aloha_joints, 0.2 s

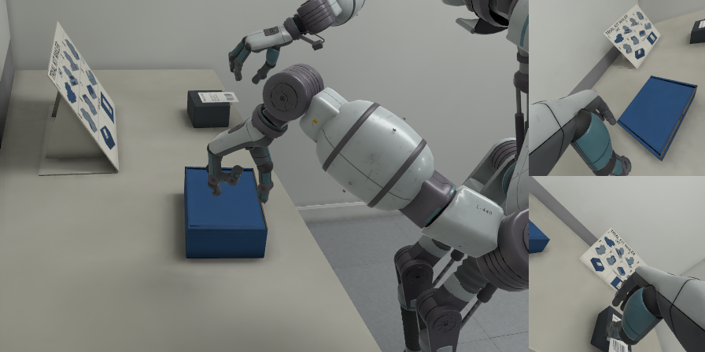R joints 68 77 -67 134 20 -64 63, 605 -331 192, 27 -18 -95, 96 11 25, 32, tips 21 32 153, 30 84 155, 6 84 154. L joints 54 47 -27 109 57 -84 11, 685 272 186, -13 2 -99, -90 42 13, 48, tips 21 -11 153, 21 -105 155, 9 -54 93. Torso joints 510. Base. Camera 819 1204 772, -16 -85 -50, -99 13 10
[0.938, 0.819, -0.479, 1.898, 0.992, -1.469, 0.185, 0.40, 0.021, -0.011, 0.153, 0.021, -0.105, 0.155, 0.009, -0.054, 0.093, 1.188, 1.337, -1.176, 2.333, 0.355, -1.119, 1.094, 0.27, 0.021, 0.032, 0.153, 0.030, 0.084, 0.155, 0.006, 0.084, 0.154, 0.510, 0.000, 0.000, 0.000]

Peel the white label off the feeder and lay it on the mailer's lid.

[0.938, 0.819, -0.481, 1.897, 0.991, -1.470, 0.185, 0.40, 0.021, -0.012, 0.153, 0.021, -0.105, 0.155, 0.009, -0.054, 0.094, 1.129, 1.460, -1.172, 2.308, 0.279, -0.953, 1.127, 0.27, 0.021, 0.031, 0.153, 0.030, 0.084, 0.155, 0.006, 0.085, 0.154, 0.510, 0.000, 0.000, 0.000]
